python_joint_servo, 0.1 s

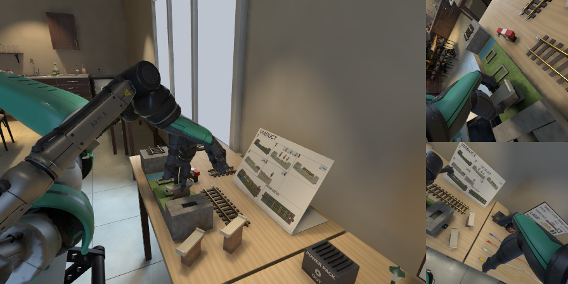R joints 33 118 31 115 117 -86 37, 401 -282 356, 0 0 -100, 100 0 0, 96, tips 15 -12 123, 21 106 124, 4 106 125, -13 107 122, -28 104 102. L joints 143 12 -118 90 124 -102 149, 471 44 119, -19 -18 -96, -1 -98 19, 27, tips 15 -25 124, 24 -67 125, 6 -67 125, -10 -43 56, -22 -42 51. Torso joints 134. Base. Camera 235 -720 594, 41 84 -35, 90 -43 2
right.servo_j([0.576, 2.062, 0.546, 2.008, 2.049, -1.508, 0.639])
right.gripper.move(0.096)
right.move_thumb(0.015, -0.012, 0.123)
right.move_index(0.021, 0.106, 0.124)
right.move_middle(0.004, 0.106, 0.125)
right.move_ring(-0.013, 0.107, 0.122)
right.move_little(-0.028, 0.104, 0.102)
left.servo_j([2.491, 0.206, -2.058, 1.570, 2.160, -1.784, 2.597])
left.gripper.move(0.027)
left.move_thumb(0.015, -0.025, 0.124)
left.move_index(0.024, -0.067, 0.125)
left.move_middle(0.006, -0.067, 0.125)
left.move_ring(-0.010, -0.043, 0.056)
left.move_little(-0.022, -0.042, 0.051)
torso.move(0.134)
base.move(0.000, 0.000, 0.000)

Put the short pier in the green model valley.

left.servo_j([2.493, 0.206, -2.064, 1.593, 2.143, -1.764, 2.620])
left.gripper.move(0.013)
left.move_thumb(0.016, -0.041, 0.119)
left.move_index(0.022, -0.058, 0.123)
left.move_middle(0.006, -0.059, 0.122)
left.move_little(-0.021, -0.041, 0.052)
